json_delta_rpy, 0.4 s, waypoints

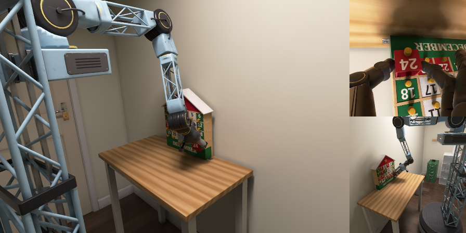R 677 -130 104, 71 10 -70, 3 99 16, 46, tips 0 -36 176, 30 99 175, 0 33 178, -30 96 176. Camera -294 -697 562, 78 57 -25, 57 -82 -7

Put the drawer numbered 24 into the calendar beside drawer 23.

{"arm": {"position": {"x": 9.5, "y": -0.4, "z": 3.0}, "rotation": {"roll": 0.7, "pitch": 3.1, "yaw": -3.1}, "grip": 0.20, "thumb": {"thumb_x": 0.0, "thumb_y": 13.1, "thumb_z": -3.0}, "index": {"index_x": 0.0, "index_y": 0.8, "index_z": -0.7}, "middle": {"middle_x": 0.0, "middle_y": -19.0, "middle_z": -5.6}, "ring": {"ring_x": 0.0, "ring_y": -0.4, "ring_z": 0.2}}}
